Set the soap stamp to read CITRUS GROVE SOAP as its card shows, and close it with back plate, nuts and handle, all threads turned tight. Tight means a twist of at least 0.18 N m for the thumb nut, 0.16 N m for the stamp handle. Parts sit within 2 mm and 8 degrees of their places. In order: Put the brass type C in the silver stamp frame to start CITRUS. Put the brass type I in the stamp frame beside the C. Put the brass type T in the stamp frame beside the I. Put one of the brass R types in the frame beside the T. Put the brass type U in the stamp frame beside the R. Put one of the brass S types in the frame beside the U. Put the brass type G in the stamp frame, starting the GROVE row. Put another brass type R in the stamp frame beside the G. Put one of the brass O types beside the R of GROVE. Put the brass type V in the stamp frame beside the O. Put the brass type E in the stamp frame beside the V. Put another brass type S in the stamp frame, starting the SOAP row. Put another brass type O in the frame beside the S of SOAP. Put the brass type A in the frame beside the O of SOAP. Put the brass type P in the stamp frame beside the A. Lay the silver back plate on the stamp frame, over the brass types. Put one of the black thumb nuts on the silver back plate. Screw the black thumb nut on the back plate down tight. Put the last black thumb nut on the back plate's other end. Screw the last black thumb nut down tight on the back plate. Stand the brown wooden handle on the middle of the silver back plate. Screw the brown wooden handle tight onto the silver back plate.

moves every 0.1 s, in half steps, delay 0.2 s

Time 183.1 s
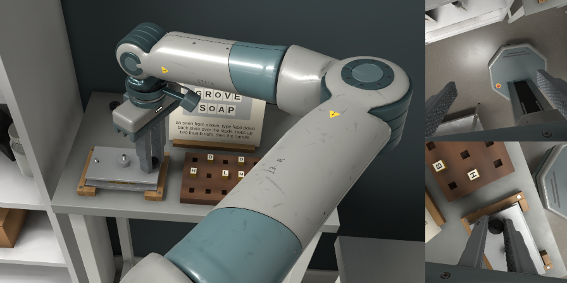C546 R479669396500600500435500424024e551587353 L395598352500600500599500483128e311525348

R500498500501642502500
R500498500501640502500e496488500
R500498500501610502500
R500498500500566500500
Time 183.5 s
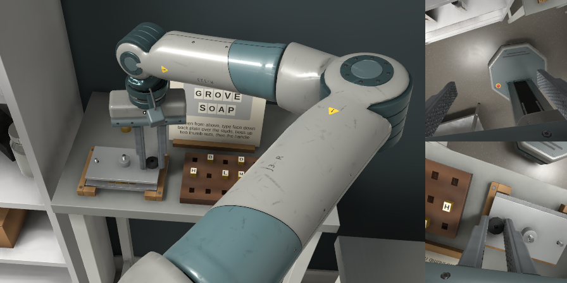C546 R479669396500600500400500497024e551586354 L395598352500600500599500483128e311525348

hold
hold
hold
hold
